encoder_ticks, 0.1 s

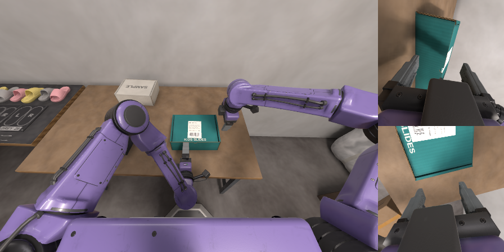R joints 120 44 58 109 -60 -80 -7, 517 -171 197, 21 1 -98, 98 1 21, 76. L joints 100 -12 40 123 -26 137 13, 401 14 94, 96 0 -26, 26 0 96, 92. Torso joints 745. Base. Head 0 53. Camera 124 -1 673, 61 0 -80, 0 -100 0
3418,2551,2713,3294,1362,1136,1966,76,3191,1913,2502,3446,1757,3607,2190,92,745,0,0,2048,2047,2648

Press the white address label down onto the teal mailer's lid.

3424,2566,2709,3291,1373,1121,1950,94,3194,1918,2499,3452,1756,3606,2193,94,745,0,0,2048,2047,2648
